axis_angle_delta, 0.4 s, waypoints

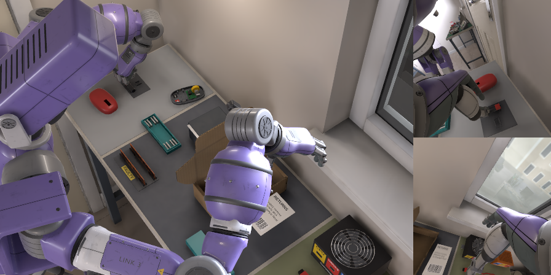R 559 -186 1159, 0 0 -100, 100 0 0, 96, tips 15 -12 123, 21 106 124, 4 106 125, -13 107 122. L 343 478 850, 5 20 -98, 94 32 12, 9, tips 15 -30 124, 15 -64 125, 7 -44 75, -10 -40 66. Base. Camera 183 -792 2200, 18 57 -80, 93 -35 -4

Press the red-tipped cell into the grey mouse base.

right position: 0.0 0.0 0.0
left position: -0.3 0.1 -0.4; rotation: 0.01 0.00 -1.00 3.1; gripper: 0.8; thumb: 0.0 0.0 0.0; index: 0.0 0.0 0.0; middle: 0.0 0.0 0.0; ring: 0.0 0.0 0.0
base: 0.0 0.0 0.0
